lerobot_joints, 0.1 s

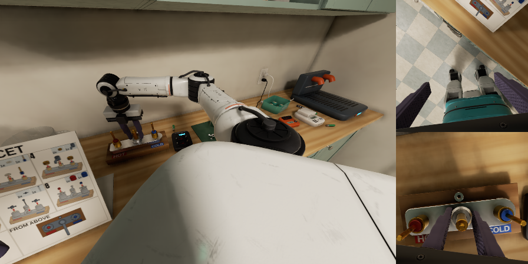R joints 85 59 -84 81 -102 91 86, 530 -438 80, 7 -14 -99, -90 -43 0, 40. L joints 126 19 -81 103 -52 100 -89, 304 29 324, 0 0 -100, 0 -100 0, 128. Torso joints 395. Base. Head -71 39. Camera 97 -81 495, 25 -73 -63, -95 -32 0
{"right_j1.pos": 85.4, "right_j2.pos": 58.9, "right_j3.pos": -84.0, "right_j4.pos": 81.1, "right_j5.pos": -101.6, "right_j6.pos": 91.1, "right_j7.pos": 86.1, "right_grip.pos": 32, "left_j1.pos": 126.1, "left_j2.pos": 18.8, "left_j3.pos": -81.4, "left_j4.pos": 103.2, "left_j5.pos": -51.5, "left_j6.pos": 99.9, "left_j7.pos": -89.4, "left_grip.pos": 100, "t1.pos": 395.2, "forward.pos": 0.0, "left.pos": 0.0, "turn_left.pos": 0.0, "pan.pos": -71.4, "tilt.pos": 39.4}

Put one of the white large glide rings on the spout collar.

{"right_j1.pos": 85.5, "right_j2.pos": 58.8, "right_j3.pos": -84.0, "right_j4.pos": 81.1, "right_j5.pos": -101.6, "right_j6.pos": 91.1, "right_j7.pos": 86.1, "right_grip.pos": 36, "left_j1.pos": 126.1, "left_j2.pos": 18.8, "left_j3.pos": -81.4, "left_j4.pos": 103.2, "left_j5.pos": -51.5, "left_j6.pos": 99.9, "left_j7.pos": -89.4, "left_grip.pos": 100, "t1.pos": 395.2, "forward.pos": 0.1, "left.pos": 0.0, "turn_left.pos": 0.0, "pan.pos": -71.4, "tilt.pos": 39.4}
